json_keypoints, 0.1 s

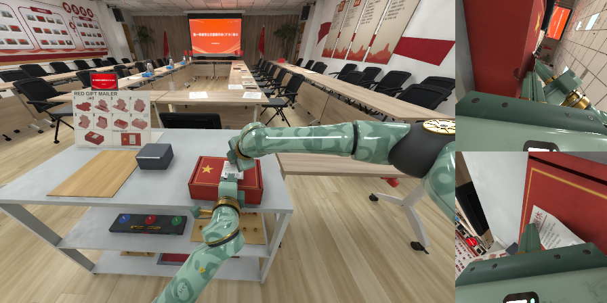R 683 -32 95, 57 25 -78, -72 -30 -63, 0. L 589 -21 97, 98 -12 -17, 17 -1 99, 0. Base. Head -1 35. Camera 224 -2 458, 82 -2 -57, -2 -100 0
{"right": {"points": [614.2, -62.4, 188.7, 690.2, -29.1, 101.3, 675.8, -35.2, 88.8]}, "left": {"points": [471.1, -6.6, 116.9, 590.2, -20.8, 106.9, 586.9, -20.5, 87.0]}, "base": [0.0, 0.0, 0.000], "head": [-0.022, 0.606]}

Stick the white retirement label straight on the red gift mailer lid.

{"right": {"points": [614.4, -62.6, 187.1, 690.0, -29.4, 99.5, 675.5, -35.5, 87.0]}, "left": {"points": [468.7, -6.5, 122.3, 589.0, -20.9, 119.1, 583.3, -20.4, 85.5]}, "base": [-0.1, -0.1, 0.000]}
